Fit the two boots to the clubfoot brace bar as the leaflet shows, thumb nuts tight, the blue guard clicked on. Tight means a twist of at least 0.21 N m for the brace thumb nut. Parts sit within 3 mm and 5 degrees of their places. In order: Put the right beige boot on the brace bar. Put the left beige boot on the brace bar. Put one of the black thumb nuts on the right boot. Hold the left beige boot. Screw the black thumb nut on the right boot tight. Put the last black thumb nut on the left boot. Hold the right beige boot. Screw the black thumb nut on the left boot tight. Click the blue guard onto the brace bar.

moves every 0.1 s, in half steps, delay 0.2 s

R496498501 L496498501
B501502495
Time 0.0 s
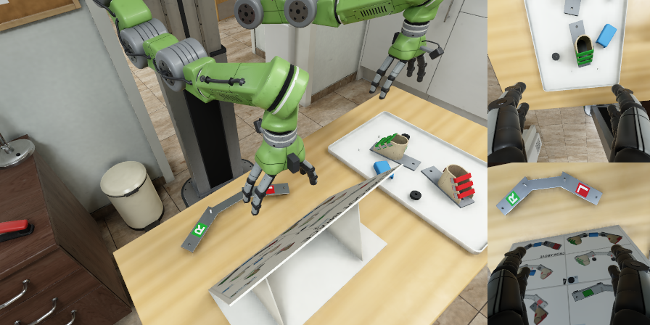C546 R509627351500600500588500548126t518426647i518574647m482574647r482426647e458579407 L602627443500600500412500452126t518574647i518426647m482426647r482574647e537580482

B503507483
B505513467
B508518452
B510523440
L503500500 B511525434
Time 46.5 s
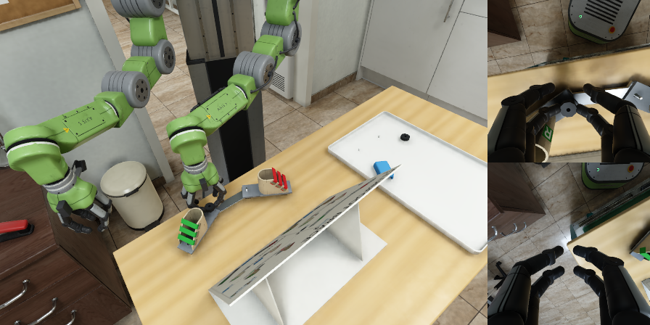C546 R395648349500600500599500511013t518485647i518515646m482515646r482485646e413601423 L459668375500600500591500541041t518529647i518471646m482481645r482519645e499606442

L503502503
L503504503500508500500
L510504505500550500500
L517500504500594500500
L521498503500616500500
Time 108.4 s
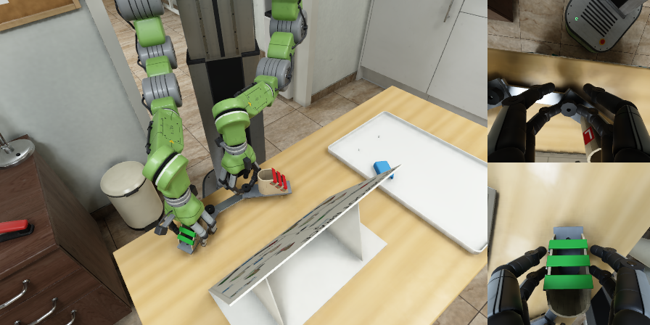C546 R451670353501600500411501546066t518459647i518541647m482541647r482459647e434609428 L484669391501600500575500566042t518529647i518471647m482481644r482520644e513621460

Lm500499502r500501502
Lm500503502r500496502
Lm500505502r500494502
hold
Lm500502501
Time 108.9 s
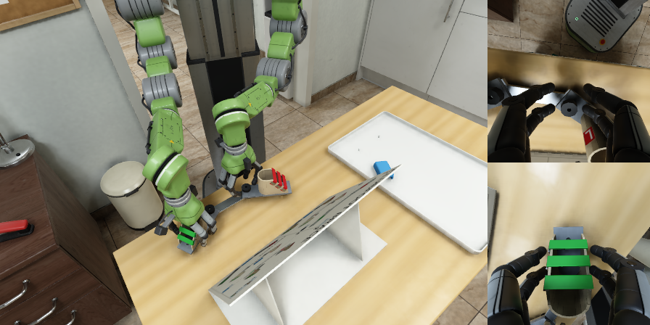C546 R451670353501600500411501546066t518459647i518541647m482541647r482459647e434609429 L484669391500600500575500566042t518529647i518471647m482472645r482528646e513621460

hold
Lr500499500
hold
Rt500503500i500497500m500497500r500503500 L500498503
R500500503t500508500i500492500m500492500r500508500 L500488503
Rt500512500i500488500m500488500r500512500 L500478503
R500500503t500512500i500488500m500488500r500512500 L501478502
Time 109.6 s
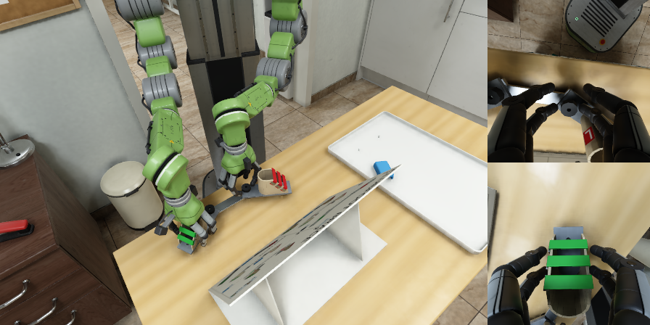C546 R451670353501600500411501546061t518462647i518539647m482538647r482462647e434609429 L484668391500600500575500566042t518529647i518471647m482475647r482525646e513621460

Rt500501500i500498500m500498500r500502500 L501482502
Rt500511497i500484496m500485496r500515496 L500488503
Rt500525491i500466486m500466486r500534486
Rt500537483i500451473m500450473r500550473
R501498502t500537482i500450471m500450471r500550471
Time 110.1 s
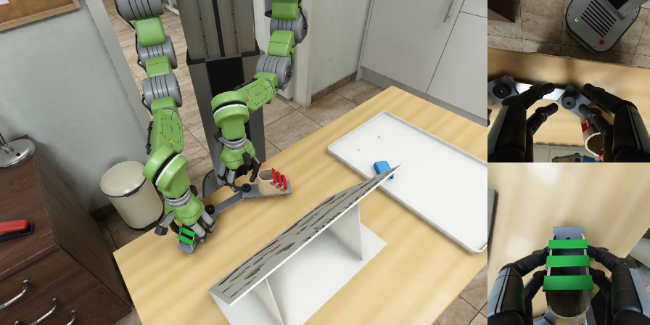C546 R451670353501600500411501546040t518472646i518528646m482528646r482471646e434610429 L484664391500600500575500566042t518529647i518471647m482475647r482525646e513619460

R501502502i500451472m500451472r500549472
R501506502
Rt500535483
hold
hold
R500506503
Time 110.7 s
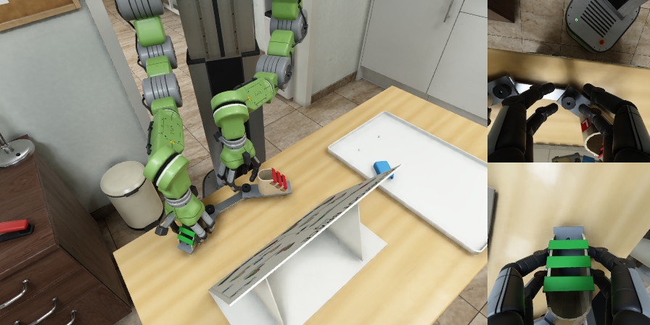C546 R451671353501600500411501546039t518473645i518528646m482528646r482473645e434610428 L484664391500600500575500566042t518529647i518471647m482475647r482525646e513619460

L500500500500492500500t500497500i500503500m500503500r500498500
L496500495498450501500t500491500i500509500m500508500r500492500
L492500488498406501500t500488500i500512500m500505500r500494500
L493500485500384500500t500489500i500511500m500505500
L496498483500380500500t500495500i500505500m500505500r500495500
L501498483500380500500t500497499i500505499m500505499r500495499
